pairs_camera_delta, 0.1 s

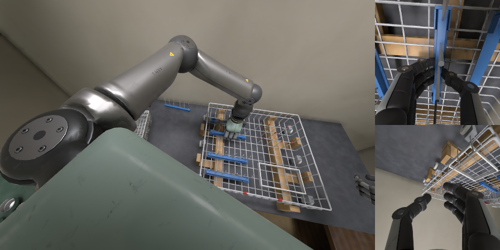R 616 194 427, -13 -13 98, -91 41 -7, 25, tips 0 -22 145, 23 20 147, 0 21 146, -23 20 147. L 237 54 724, 0 56 83, 20 -81 55, 7, tips 0 14 144, 23 -11 146, 0 -11 146, -23 -11 146. Base. Camera 732, 0 -53 -85

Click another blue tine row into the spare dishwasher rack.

R: position x=+1 y=-1 z=+1 rotation rx=+0.0 ry=-0.1 rz=+0.0 thumb thumb_x=+0 thumb_y=+0 thumb_z=+0 index index_x=+0 index_y=+1 index_z=+0 middle middle_x=+0 middle_y=+0 middle_z=+0 ring ring_x=+0 ring_y=+0 ring_z=+0 | L: position x=-1 y=+4 z=+5 rotation rx=+0.1 ry=-0.3 rz=+0.3 grip=-7 thumb thumb_x=+0 thumb_y=-36 thumb_z=-24 index index_x=+0 index_y=+20 index_z=-9 middle middle_x=+0 middle_y=+21 middle_z=-9 ring ring_x=+0 ring_y=+20 ring_z=-9 | base forward=+0 left=+0 turn_left=+0.0
